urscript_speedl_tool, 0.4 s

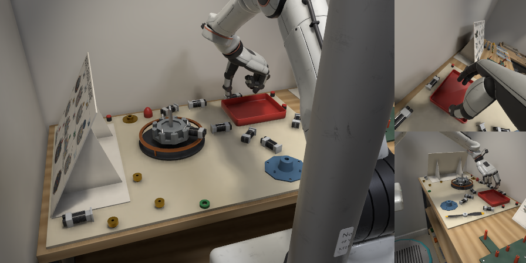R 144 517 1134, -10 97 22, 91 -1 42, 80, tips 22 16 177, 33 118 178, 9 117 178, -14 57 94, -30 56 85. Base. Camera 628, -1 52 86, 100 2 0

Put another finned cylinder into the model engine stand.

speedl(in_tool([0.170, 0.037, 0.033, -0.04, 0.22, 0.20]), a=5)
rq_move(108)
set_thumb([-0.002, 0.000, 0.000])
set_index([0.000, 0.000, 0.000])
set_middle([0.000, -0.002, 0.000])
set_ring([0.000, 0.000, -0.002])
set_little([-0.001, -0.003, 0.000])
set_base([0.000, 0.000, 0.000])
